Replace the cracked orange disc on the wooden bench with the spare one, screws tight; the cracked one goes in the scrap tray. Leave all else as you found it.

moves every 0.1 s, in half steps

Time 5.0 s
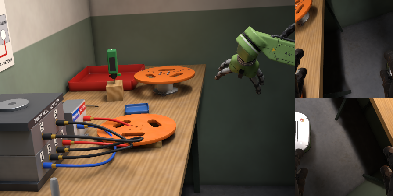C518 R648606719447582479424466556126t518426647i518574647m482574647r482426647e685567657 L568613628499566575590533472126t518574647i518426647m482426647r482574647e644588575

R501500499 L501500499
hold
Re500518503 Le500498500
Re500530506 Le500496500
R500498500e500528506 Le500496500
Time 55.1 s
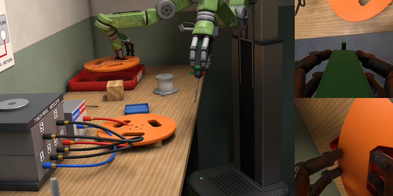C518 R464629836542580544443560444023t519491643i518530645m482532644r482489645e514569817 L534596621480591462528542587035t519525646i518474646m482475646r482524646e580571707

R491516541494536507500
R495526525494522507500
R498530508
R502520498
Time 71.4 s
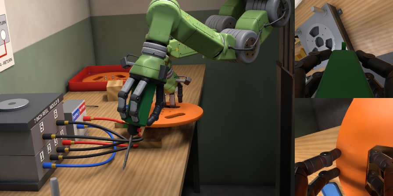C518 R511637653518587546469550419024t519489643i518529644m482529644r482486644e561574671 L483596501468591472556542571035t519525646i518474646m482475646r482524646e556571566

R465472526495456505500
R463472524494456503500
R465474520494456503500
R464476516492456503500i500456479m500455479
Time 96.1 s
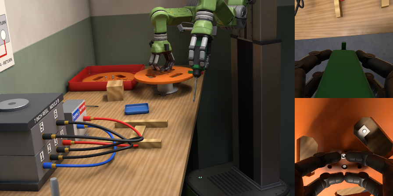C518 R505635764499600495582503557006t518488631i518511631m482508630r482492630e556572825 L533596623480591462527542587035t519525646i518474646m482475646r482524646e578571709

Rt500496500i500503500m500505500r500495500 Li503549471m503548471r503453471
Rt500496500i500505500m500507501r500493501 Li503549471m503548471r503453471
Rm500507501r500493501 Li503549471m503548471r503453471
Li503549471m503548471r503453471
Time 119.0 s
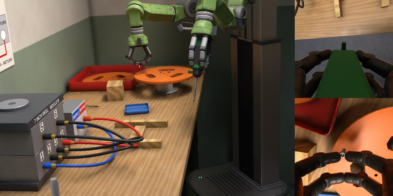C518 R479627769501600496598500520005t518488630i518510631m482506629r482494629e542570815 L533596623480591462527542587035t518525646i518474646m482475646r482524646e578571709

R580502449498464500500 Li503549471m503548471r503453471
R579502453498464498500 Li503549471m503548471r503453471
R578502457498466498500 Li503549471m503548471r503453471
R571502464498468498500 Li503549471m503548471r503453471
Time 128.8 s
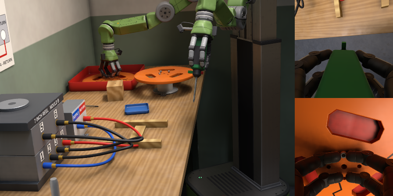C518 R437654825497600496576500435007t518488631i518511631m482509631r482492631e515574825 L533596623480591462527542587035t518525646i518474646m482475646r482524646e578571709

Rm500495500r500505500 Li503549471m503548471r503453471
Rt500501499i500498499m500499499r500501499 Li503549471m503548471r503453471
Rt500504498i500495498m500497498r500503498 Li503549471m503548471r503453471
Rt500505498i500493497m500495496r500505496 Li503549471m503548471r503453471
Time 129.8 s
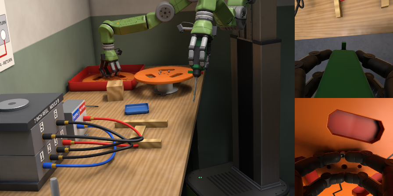C518 R437654825497600496576500435005t518489630i518509630m482507630r482494630e515574825 L533596623480591462527542587035t518525646i518474646m482475646r482524646e578571709

Rt500501500i500499500m500499500r500501500 Li503549471m503548471r503453471
Rt500499500i500501500m500501500r500499500 Li503549471m503548471r502453471
Rt500498500 Li502549471m503548471r502453471
Rt500497500i500502500m500502499r500498499 Li502549471m502548471r502453471
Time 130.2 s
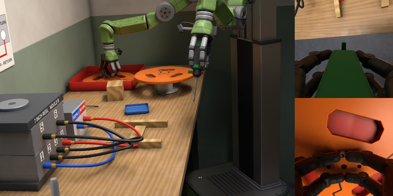C518 R437654825497600496576500435006t518488630i518510630m482508630r482493630e515574825 L533596623480591462527542587035t518525646i518474646m482475646r482524646e578571709

Rt500497500i500503500m500503500r500497500 Li502549471m502548471r502453471
Rt500495500i500505500m500507500r500493500 Li502549471m502548471r502453471
Rt500497500r500493500 Li502549471m502548471r502453471
Rt500499500i500503500m500505500r500494500 Li502549471m502548471r502453471
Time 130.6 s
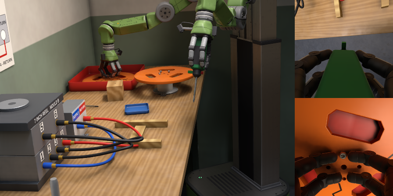C518 R437654825497600496576500435015t518483630i518514630m482513630r482488630e515574825 L533596623480591462527542587035t518525646i518474646m482475646r482524646e578571709

Rm500503501r500496501 Li502549471m502548471r502453471
Rt500501501r500498501 Li502549471m502548471r502453471
R502496500 Li502549471m502548471r502453471
Rt500504500i500497500m500497500r500503500 Li502549471m502548471r502453471
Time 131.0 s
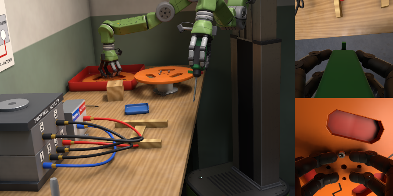C518 R437654825497600496576500435016t518484631i518516630m482516631r482484631e515574825 L533596623480591462527542587035t518525646i518474646m482475646r482524646e578571709

Rt500506500i500495500m500495500r500505500 Li502549471m502548471r502453471
Rm500495500 Li502549471m502548471r502453471
Rt500504500i500495500m500495500r500505500 Li502549471m502548471r502453471
Rt500503500i500495500m500495500r500505500 Li502549471m502548471r502453471
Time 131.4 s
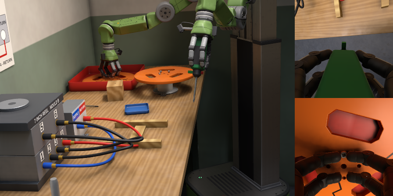C518 R437654825497600496576500435006t518489631i518512631m482511631r482489631e515574825 L533596623480591462527542587035t518525646i518474646m482475646r482524646e578571709

Rt500498500i500500499m500495500r500505500 Li502549471m502548471r502453471
Ri500500499m500495500r500505500 Li502549471m502548471r502453471
Rt500502499i500497499m500499499r500501499 Li502549471m502548471r502453471
Rt500505498i500493498m500496497r500504497 Li502549471m502548471r502453471
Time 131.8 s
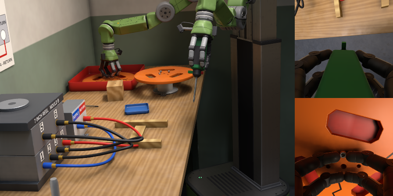C518 R437654825497600496576500435007t518488631i518511630m482507631r482493631e515574825 L533596623480591462527542587035t518525646i518474646m482475646r482524646e578571709

Li502549471m502548471r502453471
Ri500493497m500496497 Li502549471m502548471r502453471
Rt500505498i500492496r500504498 Li502549471m502548471r502453471
Rm500495497r500505497 Li502549471m502548471r502453471
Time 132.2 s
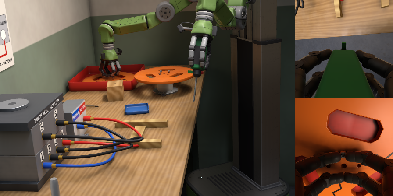C518 R437653825497600496576500435005t518489631i518510631m482506630r482494630e515573825 L533596623480591462527542587035t518525646i518474646m482475646r482524646e578571709

Li502549471m502548471r502453471
Li502549471m502548471r502453471
R502500502 Li502549471m502548471r502453471
R502492500 Li502549471m502548471r502453471
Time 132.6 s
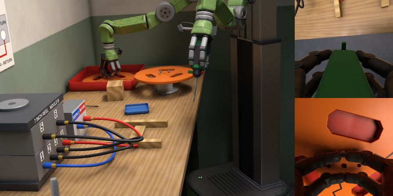C518 R437653825497600496576500435004t518489631i518510631m482506629r482494629e515573825 L533596623480591462527542587035t518525646i518474646m482475646r482524646e578571709

R502484500 Li502549471m502548471r502453471
R500478500 Li502549471m502548471r502453471
R500476500 Li502549471m502548471r502453471
R502464498500498500500 Li502549471m502548471r502453471
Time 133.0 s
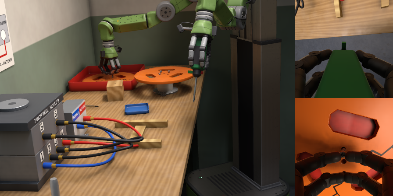C518 R437650825497600496576500435004t518489632i518509631m482506629r482494629e515573825 L533596623480591462527542587035t518525646i518474646m482475646r482524646e578571709

R506450493500496500500 Li502549471m502548471r502453471
R514434470500484500500 Li502549471m502548471r502453471
R524426444500472498500 Li502549471m502548471r502453471
R532430427500466498500 Li502549471m502548471r502453471
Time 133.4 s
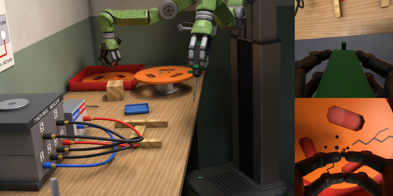C518 R440637819497600496583500444004t518489632i518509631m482506629r482494629e519570823 L533596623481591462527542587035t518525646i518474646m482475646r482524646e578571709

R538438418500462498500 Li502549471m502548471r502453471
R544456415500460498500 Li502549471m502548471r502453471
R549474412500460498500 Li502549471m502548471r502453471
R557488412498462500500 Li502549471m502548471r502453471
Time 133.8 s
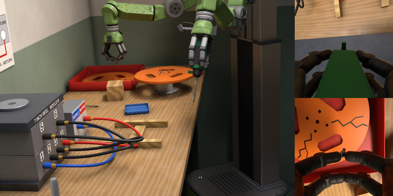C518 R449627801499600497595500469004t518489632i518509631m482506629r482494629e525569818 L533596623481591462527542587035t518525646i518474646m482475646r482524646e578571709

R563496413498462500500e537496481 Li502549471m502548471r502453471e498500498
R569500416498464498500 Li502549471m502548471r502453471
R574500420498464498500 Li502549471m502548471r502453471
R579500425498464500500 Li502549471m502548471r502453471
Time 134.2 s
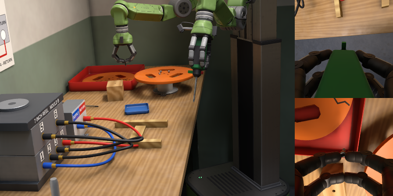C518 R463627782500600496600500496004t518489632i518509631m482506629r482494629e534568815 L533596623480591462527542587035t518525646i518474646m482475646r482524646e578571709

R583498427498466500500 Li502549471m502548471r502453471
R590500433498468498500 Li502549471m502548471r502453471
R592500440498468498500 Li502549471m502548471r502453471
R595502444498466500500 Li502549471m502548471r502453471
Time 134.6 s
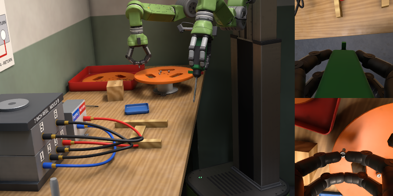C518 R481627767501600496598500521004t518489632i518509631m482506629r482494629e543570815 L533596623481591462527542587035t518525646i518474646m482475646r482524646e578571709

R599502449498466500500 Li502549471m502548471r502453471
R602502454498466498500 Li502549471m502548471r502453471
R600502460498466498500 Li502549471m502548471r502453471
R591502468498468498500 Li502549471m502548471r502453471
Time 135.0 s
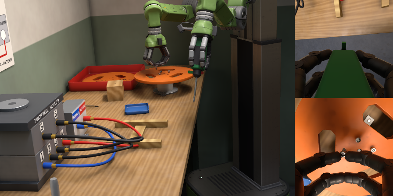C518 R502627756502600497590500545004t518489632i518509631m482506629r482494629e550570818 L533596623480591462527542587035t518525646i518474646m482475646r482524646e578571709

R577504475496472497500 Li502549471m502548471r502453471
R548514486496482497500 Li502549471m502548471r502453471
R521526496 Li502549471m502548471r502453471
R506520501 Li502549471m502548471r502453471
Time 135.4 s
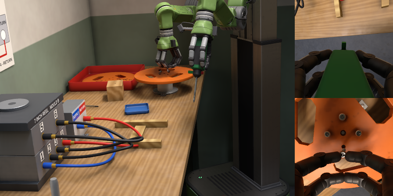C518 R513630752503600496582500557004t518489632i518509631m482506629r482494629e553572820 L533596623480591462527542587035t518525646i518474646m482475646r482524646e578571709

R502506502500500500500 Li502549471m502548471r502453471
Li502549471m502548471r502453471
Li502549471m502548471r502453471
Li502549471m502548471r502453471
Li502549471m502548471r502453471
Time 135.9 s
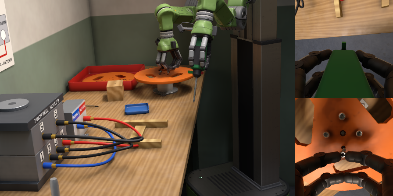C518 R513631752503600496582500557004t518489632i518509631m482506629r482494629e553572820 L533596623480591462527542587035t518525646i518474646m482475646r482524646e578571709

Li502549471m502548471r502453471
R501500504 Li502549471m502548471r502453471
Li502549471m502548471r502453471
Li502549471m502548471r502453471
Li502549471m502548471r502453471
Li502549471m502548471r502453471
R502498502500500502500 Li502549471m502548471r502453471
R502500502497500504500 Li502549471m502548471r502453471
R502500502497500505500 Li502549471m502548471r502453471
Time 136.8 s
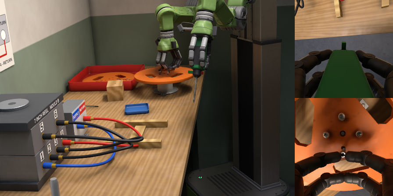C518 R513631752502600495583501557004t518489632i518509631m482506629r482494629e553572820 L533596623480591462527542587035t518525646i518474646m482475646r482524646e578571709

R500500502498500508500 Li502549471m502548471r502453471
R502502502499500506500 Li502549471m502548471r502453471
R502506502 Li502549471m502548471r502453471
R501508504 Li502549471m502548471r502453471
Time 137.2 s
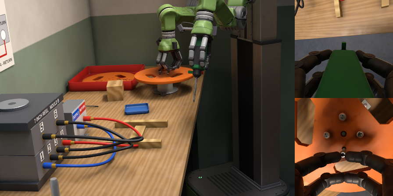C518 R513632752498600495582504557004t518489632i518509631m482506629r482494629e554573822 L533596623480591462527542587035t518525646i518474646m482475646r482524646e578571709

R499508504 Li502549471m502548471r502453471
R500504502 Li502549471m502548471r502453471
Li502549471m502548471r502453471
Li502549471m502548471r502453471
Li502549471m502548471r502453471
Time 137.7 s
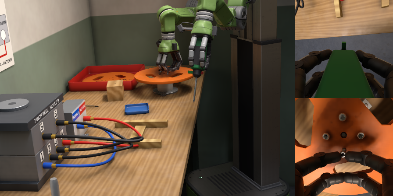C518 R513633752498600495582504557004t518489632i518509631m482506629r482494629e554573822 L533596623480591462527542587035t518525646i518474646m482475646r482524646e578571709

Li502549471m502548471r502453471
R502504502 Li502549471m502548471r502453471
R502512502 Li502549471m502548471r502453471
R502512502t500503498i500496498m500498499r500502499 Li502549471m502548471r502453471
R503506505t500501500i500499500m500499500r500501500 Li502549471m502548471r502453471
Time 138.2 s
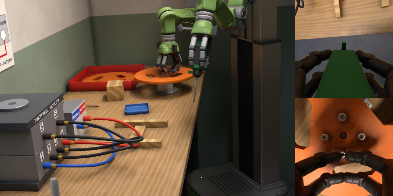C518 R513635752498600495582504556004t518489632i518509631m482506629r482494629e554574822 L533596623480591462527542587035t518525646i518474646m482475646r482524646e578571709

Rt500499500i500501500m500501500r500499500 Li502549471m502548471r502453471
Rt500498500i500502500m500502500r500498500 Li502549471m502548471r502453471
Rt500497500i500503500m500502500r500498500 Li502549471m502548471r502453471
Rt500494500i500506500m500507500r500493500 Li502549471m502548471r502453471
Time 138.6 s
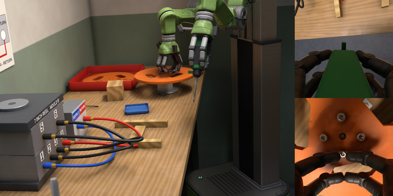C518 R513635752498600495582504556007t518488632i518511631m482508630r482492630e554574822 L533596623480591462527542587035t518525646i518474646m482475646r482524646e578571709

Rt500496499m500508500r500493500 Li502549471m502548471r502453471
Rr500494501 Li502549471m502548471r502453471
Rm500504501r500496501 Li502549471m502548471r502453471
Li502549471m502548471r502453471
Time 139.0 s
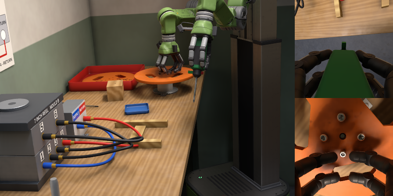C518 R513635752498600495582504557016t518484631i518516631m482515630r482485630e554574822 L533596623480591462527542587035t518525646i518474646m482475646r482524646e578571709

R500488502 Li502549471m502548471r502453471
R500470502 Li502549471m502548471r502453471
R502456502 Li502549471m502548471r502453471
R502454502 Li502549471m502548471r502453471
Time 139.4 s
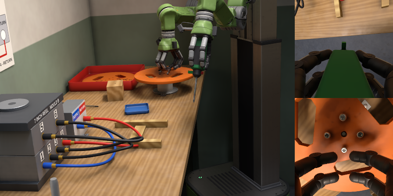C518 R513630752498600494582505556016t518483631i518516631m482516631r482484631e554572822 L533596623480591462527542587035t518525646i518474646m482475646r482524646e578571709

R502466502 Li502549471m502548471r502453471
R502484502 Li502549471m502548471r502453471
Li502549471m502548471r502453471
Li502549471m502548471r502453471
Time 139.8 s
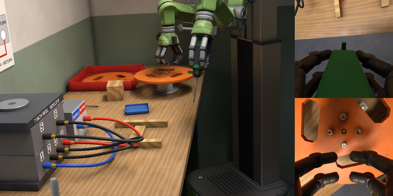C518 R513626752498600494582504557016t518483631i518516631m482516631r482484631e554571822 L533596623480591462527542587035t518525646i518474646m482475646r482524646e578571709

Li502549471m502548471r502453471
R501498504t501498502i500502502m500502502r500498502 Li502549471m502548471r502453471
Rt501486511i500514511m500514511r500486511 Li502549471m502548471r502453471
Rt500466517i500535517m500535517r500465517e498490498 Li502549471m502548471r502453471
Rt500453514i500548514m500548514r500452514 Li502549471m502548471r502453471
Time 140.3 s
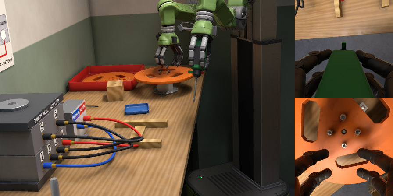C518 R513626752498600495582504556060t519461645i518538646m482537645r482462645e554570822 L533596623480591462527542587035t518525646i518474646m482475646r482524646e578571709

Rt500461506i500543505m500543505r500457505 Li502549471m502548471r502453471
Rt500474499i500527499m500528499r500472499 Li502549471m502548471r502453471
Li502549471m502548471r502453471
Ri500505499 Li502549471m502548471r502453471
Li502549471m502548471r502453471
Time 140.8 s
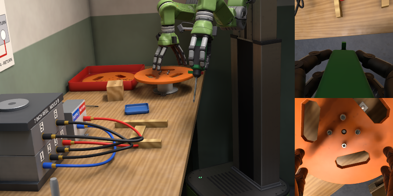C518 R513626752498600495582504557126t518427647i518574647m482574647r482426647e554570822 L533596623480591462527542587035t518525646i518474646m482475646r482524646e578571709

R498498502t500508500i500495500m500495500r500505500 L498496510500502500500i502549471m502548471r502453471
R492496498t500506500 L491496523502506498500i502549471m502548471r502453471
R486494497498502502500 L482496539503510496500i502549471m502548471r502453471
R478490495496504501500t500502499i500497499m500496499r500504499 L472496557505514497500i502549471m502548471r502453471
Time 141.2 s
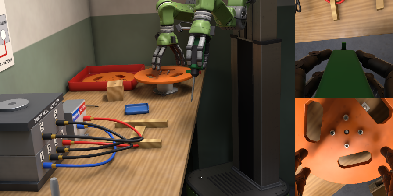C518 R511625752498600494583505556120t518433647i518569647m482569647r482431647e553570821 L531596627480591464531540586035t518525646i518474646m482475646r482524646e578571711

R473488494494506501500i500497500m500496500r500504500 L463496570507518497500i502549471m502548471r502453471
R465484493493506503500t500502500i500497500m500496500r500505500 L462498576507522495500i502549471m502548471r502453471
R461484492493506503500t500503500i500496500m500495500r500505500 L462498576505522495500i502549471m502548471r502453471
R457482491491506502500t500503500r500505500 L460498575505522497500i502549471m502548471r502453471
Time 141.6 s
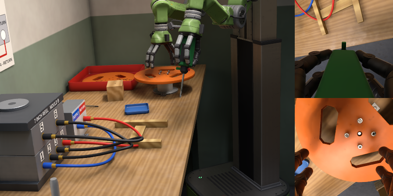C518 R504622750497599490585508552114t518435647i518565647m482564647r482436647e551570818 L523597642478593471545536582035t518525646i518474646m482475646r482524646e579571716

R457482491491508502500t500503500i500497500m500496500r500505500 L460498575505522497500i502549471m502548471r502453471
R457482493491508502500t500503500i500497500m500496500r500505500 L459498577505522497500i502549471m502548471r502453471
R456482497491508502500t500503500i500497500m500496500r500505500 L459498577505522497500i502549471m502548471r502453471
R455482499491506502500t500503500i500497500m500495500r500505500 L459498577504522499500i502549471m502548471r502453471
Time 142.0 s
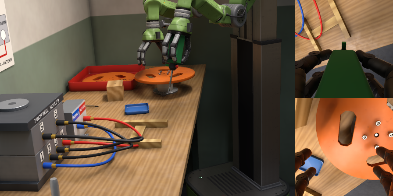C518 R494619747495599484588512547105t518440647i518561647m482559647r482442647e547570815 L514597658476594477558533574035t518525646i518474646m482475646r482524646e579570721

R457480501491506502500t500503500i500496500m500495500r500505500 L462498576504522499500i502549471m502548471r502453471
R456480503491508502500t500503500m500495500r500505500 L462498576502520498500i502549471m502548471r502453471
R458480505491508502500t500503500i500496500m500495500r500505500 L460498575502520500500i502549471m502548471r502453471e498504512
R457478509491508502500t500503500i500496500m500495500r500505500e486492497 L460498575502522500500i502549471m502548471r502453471e496510509
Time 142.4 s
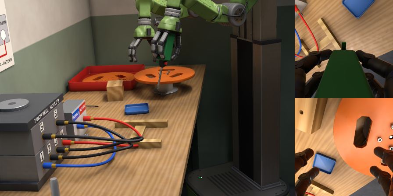C518 R484615747493597478590516541098t518443647i518557647m482553647r482448647e544570813 L505597675474595482569531565035t518525646i518474646m482475646r482524646e580570724

R458478514491510502500t500504500m500495500r500505500e488490499 L462500576502522500500i502549471m502548471r502453471e492506507
R460476516489510502500t500504500i500496500m500495500r500505500e487492501 L462498576504522501500i502549471m502548471r502453471e492500507
R463476521489510502500t500504500i500496500m500495500r500505500 L462498576504522501500i502549471m502548471r502453471e489498506
R464474525489510502500t500504500i500496500m500495500r500505500 L460498575504522503500i502549471m502548471r502453471e487498505
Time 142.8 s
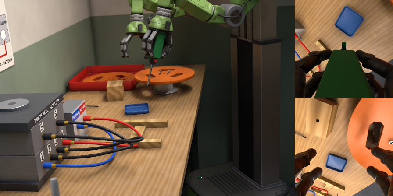C518 R475610750490595472592519533089t518448647i518553647m482548647r482454647e541568813 L496598691472595488579530553035t518525646i518474646m482475646r482524646e578571726

R468476528487510501500t500504500i500496500m500495500r500505500 L460498575505522503500i502549471m502548471r502453471e485498505
R471474531487510501500t500504500i500496500m500495500r500505500 L462500576506522501500i502549471m502548471r501453471e483496505
R476474536487510501500t500504500i500496500m500495500r500505500 L462498574508524502500i501549471m501548471r501453471
R480474539488510499500t500504500i500496500m500495500r500505500 L462498574509524504500i501549471m501548471r501453471
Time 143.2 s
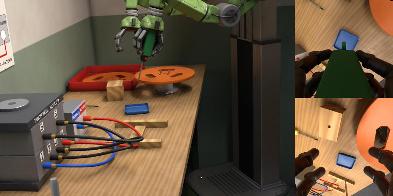C518 R468605757487592464594523525080t518453647i518548647m482542647r482459647e541568816 L487598707469595496587529540035t518525646i518474646m482475646r482524646e574570727

R485476540488510499500t500504500i500496500m500495500r500505500 L462498574511522504500i501549471m501548471r501453471
R490474539488510499500t500504500i500496500m500495500r500505500 L460498573512524502500i501549471m501548471r501453471
R493480525490508500500t500505500i500496500m500495500r500505500 L460498571516524501500i501549471m501548471r501453471
R496492501494506501500t500505500i500495500m500495500r500505500 L460498571518524502500i501549471m501548471r501453471
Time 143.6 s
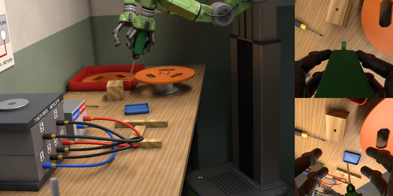C518 R466600764485589457596524516070t518458647i518544647m482537647r482465647e543568819 L478598723469594510592528528035t518525646i518474646m482475646r482524646e568569728

R499500484496504499500t500505500i500495500m500495500r500505500 L463498568520524500500i501549471m501548471r501453471
R503506476t500505500i500495500m500495500r500505500 L467498560520522500500i501549471m501548471r501453471
R505508478500500500500t500505500i500495500m500495500r500505500 L471498549518518502500i501549471m501548471r501453471
R506506483t500505500i500495500m500495500r500505500 L480498535514512501500i501549471m501548471r501453471
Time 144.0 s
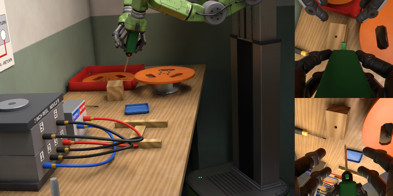C518 R465601760485588456596524514058t518464647i518538647m482531647r482470647e542569818 L471599737472592528596525516035t518525646i518474646m482475646r482524646e561567728

R504500491t500505500i500495500m500495500r500505500 L492496519508506500500i501549471m501548471r501453471
Rt500505500i500495500m500495500r500505500 L500496508504502501500i501549471m501548471r501453471
Rt500505500i500495500m500495500r500505500 Li501549471m501548471r501453471
Rt500505500i500494500m500495500r500505500 Li501549471m501548471r501453471
